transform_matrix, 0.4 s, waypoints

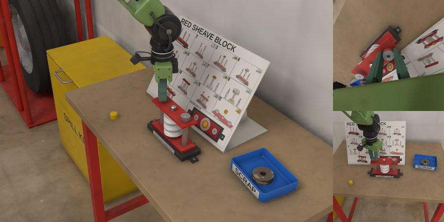R 903 -6 126, 0 0 -100, 25 97 0, 26. Base. Camera 521 -1070 857, 29 77 -57, 94 -34 1
matrix: -0.968 0.252 0.002 0.903 0.252 0.968 -0.003 -0.006 -0.003 -0.003 -1.000 0.126; gripper: 0.026
base: 0.000 0.000 0.000

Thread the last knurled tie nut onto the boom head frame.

matrix: -0.761 0.649 -0.004 0.903 0.649 0.761 0.003 -0.006 0.005 0.000 -1.000 0.124; gripper: 0.000
